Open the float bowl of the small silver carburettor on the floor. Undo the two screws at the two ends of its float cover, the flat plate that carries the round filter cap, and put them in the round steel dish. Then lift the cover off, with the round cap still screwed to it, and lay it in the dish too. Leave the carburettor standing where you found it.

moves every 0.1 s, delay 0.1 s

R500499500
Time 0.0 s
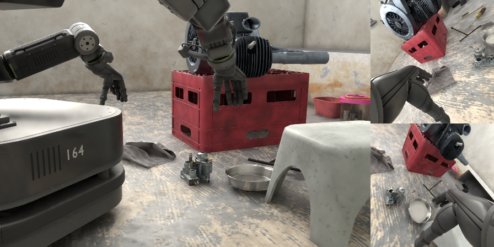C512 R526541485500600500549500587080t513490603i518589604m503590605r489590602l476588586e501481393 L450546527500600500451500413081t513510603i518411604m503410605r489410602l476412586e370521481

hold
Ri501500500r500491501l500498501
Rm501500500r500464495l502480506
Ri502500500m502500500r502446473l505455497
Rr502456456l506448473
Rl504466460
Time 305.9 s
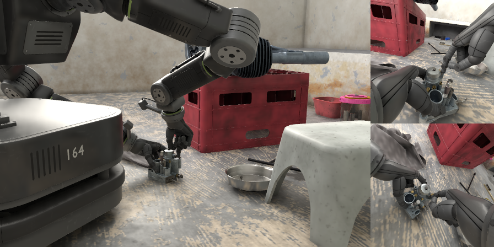C512 R494583517488596476545527585000t528565579i525591603m505533554r492531549l481532546e528501452 L486596529556567451434501425064t512495605i519419605m505419605r491464547l482465543e379536542

R519501499499459500500
R519501502499459500500
R519501504499458500500
R518501506499458500500i499504499
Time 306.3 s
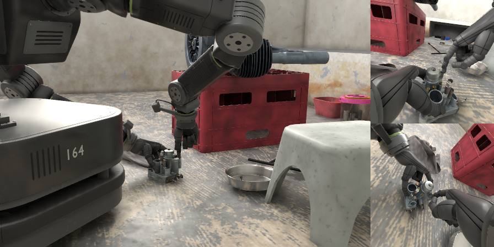C512 R501584516500596473500527596000t528565579i525592602m505533554r492531549l481532546e530495449 L486596529556567451434501425064t512495605i519419605m505419605r491464547l482465543e379536541

R517501508499458500500
R516501511499459500500e500487524
R515501513499459499500i499504498
R513501514499459499500i499505498
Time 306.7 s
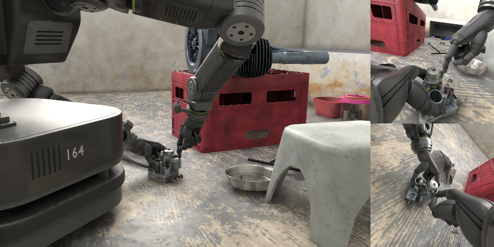C512 R506583519512596476455527585000t528565579i525592602m505533554r492531549l481532546e531490454 L486596529556567451434501425064t512495605i519419605m505419605r491464547l482465543e379536541

R511501515500459499500i498505498
R509501517500459499500
R507501518500459499500i497504498
R504501519500458499500
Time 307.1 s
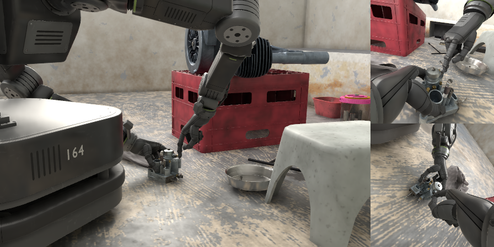C512 R511583524522596485420527554000t528565579i526592602m505533554r492531549l481532546e529491461 L486596529556567451434501425064t512495605i519419605m505419605r491464547l482465543e379536541

R502501519500458499500i496504498e489509531
R499501519500459499500e487507534
R498501519500459498500
R495501519500459498500i496503499
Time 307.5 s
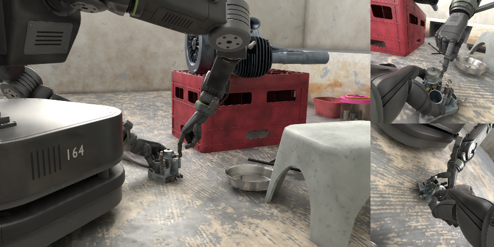C512 R512583531526596497404526510000t528565579i525592601m505533554r492531549l481532546e526494470 L486596529556567451434501425064t512495604i519419605m505419605r491464547l482465543e379536541

R493501518500459498500
R490501517500459499500
R488501516501459499500i497502500e483504530
R486501515501459499500e483502528
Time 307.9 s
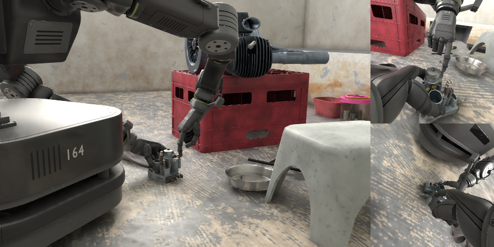C512 R509583537525596510410527464000t528565579i524592602m505533554r492531549l481532546e521496480 L486596529556567451434501425064t512495604i519419605m505419605r491464547l482465543e379536541

R485501513501459499500e483500527
R484502511500459499500i498504499e483500524
R484502509500461499500e484495523
R488501506501472499500i499504498e489494518
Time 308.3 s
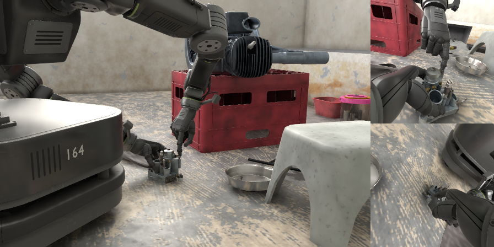C512 R504583542517596520437527427000t528565579i522592603m505533554r492531549l481532546e515496489 L486596529556567451434501425064t512495604i519419605m505419605r491464547l482465543e379536541

R493501503501485499500i500503498
Ri500503498
Ri501503499
hold
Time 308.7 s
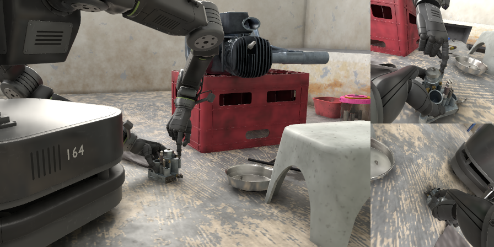C512 R502583543514596523452527417000t528565579i523593601m505533554r492531549l481532546e513494493 L486596529556567451434501425064t512495604i519419605m505419605r491464547l482465543e379536541

R500501499
R501500499501503500500
R503499499501506500500i501502499
R504495498501510500500
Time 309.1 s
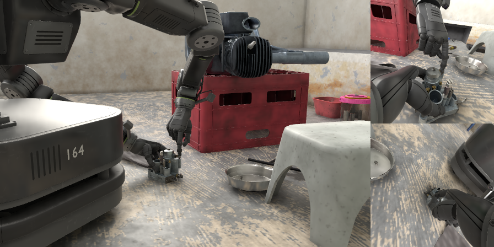C512 R502583543514596523451527417000t528565579i523593602m505533554r492531549l481532546e513494493 L486596529556567451434501425064t512495604i519419605m505419605r491464547l482465543e379536541

R506492497500515500500
R511491492500531500500
R517494487500548500500i500499501e519496475
R519497481501561500500i500498501e524495466
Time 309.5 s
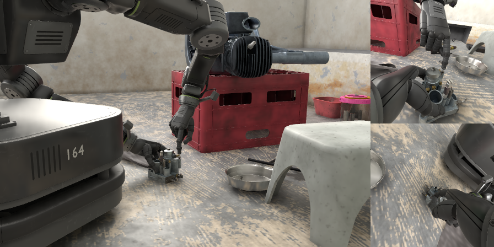C512 R505581541520596519432527432000t528565579i524595601m505533554r492531549l481532546e515493490 L486596529556567451433501425064t511495604i519419605m505419605r491464547l482465543e379536542

R518498478501565500500e525493460
R513498474501566500500e525492455
R508499472500567500500i500499500e523490452
R502499471500567501500e520487454
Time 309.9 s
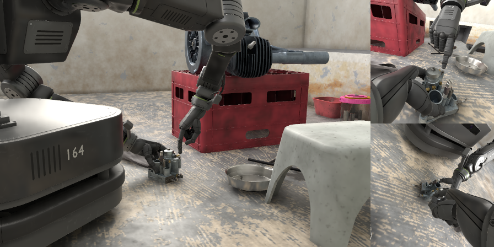C512 R511581533529596501404529497000t528565579i524593602m505533554r492531549l481532546e524491478 L486596529556567451433501425064t511495604i519419605m505419605r491464547l482465543e379536541

R497499471501567501500e516485459 Lt503467495m500523497
R490499471501566501500e513488457
R484499473501566501500e509502454
R479499478501566501500e505513456
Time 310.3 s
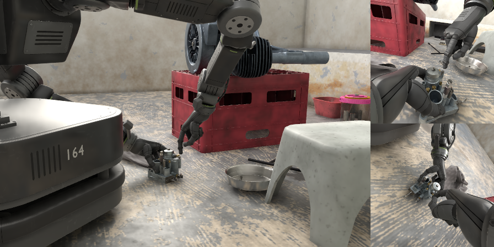C512 R510581522522596481430529566000t528565579i524592602m505533554r492531549l481532546e530486463 L486596529556567451433501425064t512495604i519419605m505419605r491464547l482465543e379536542

R477499483501565501500
R475499488501565500500
R473499493501566500500
R472500499501568500500
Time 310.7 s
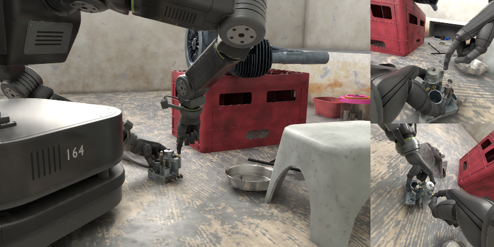C512 R501581516502596471495529596000t528565579i524592602m505533554r492531549l481532546e531491450 L486596529556567451433501425064t512495604i519419605m505419605r491464547l482465543e379536542

R472502504501566500500e491527518
R480502505501548499500e492519521
R489501503501526499500
hold
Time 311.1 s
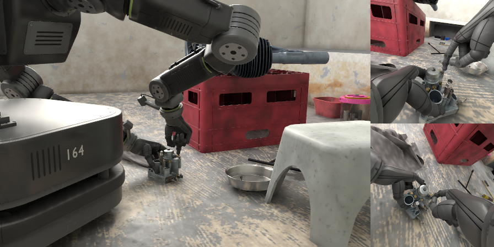C512 R492581517483596478557528578000t528565579i524592602m505533554r492531549l481532546e528500453 L486596529556567451433501425064t512495604i519419605m505419605r491464547l482465543e379536542

R499500500
hold
hold
R500501500
R499503500
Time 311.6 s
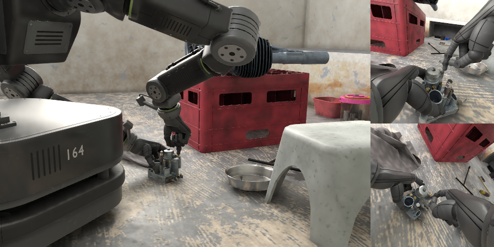C512 R492582517483596479560527576000t528565579i524592602m505533554r492531549l481532546e528500454 L486596529556567451433501425064t512495604i519419605m505419605r491464547l482465543e379536541

R499505500 Lt504467495
R499505500
R500503500
R500502500
